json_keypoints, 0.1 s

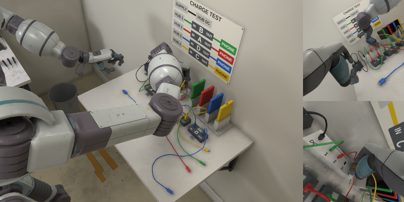R 839 55 870, -7 -36 -93, 100 2 -8, 0, tips 23 47 152, 23 77 156, 9 56 79. L 613 326 931, 55 -15 -82, -79 22 -57, 13, tips 25 -34 133, 26 -82 135, 8 -54 92. Base. Camera 73 -696 1882, 41 55 -73, 80 -60 0
{"right": {"points": [846.8, 98.1, 981.5, 828.8, 54.5, 870.7, 848.7, 54.9, 869.1], "thumb": [22.9, 47.3, 152.0], "index": [23.3, 77.3, 156.1], "middle": [8.7, 55.7, 79.2]}, "left": {"points": [546.6, 343.9, 1030.0, 599.5, 329.3, 922.0, 625.7, 321.9, 940.9], "thumb": [24.7, -34.3, 133.0], "index": [25.8, -81.5, 135.1], "middle": [8.5, -54.2, 92.5]}, "base": [0.0, 0.0, 0.000]}

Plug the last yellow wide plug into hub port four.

{"right": {"points": [846.3, 97.5, 978.1, 825.6, 53.9, 867.7, 849.5, 54.4, 865.6], "thumb": [20.9, 36.8, 153.0], "index": [23.3, 76.8, 154.1], "middle": [8.7, 54.7, 96.2]}, "left": {"points": [546.7, 343.9, 1029.5, 599.4, 329.3, 921.4, 625.7, 322.0, 940.3], "thumb": [24.4, -33.8, 132.7], "index": [25.7, -81.4, 135.1], "middle": [8.5, -54.1, 92.1]}, "base": [0.1, 0.1, 0.000]}
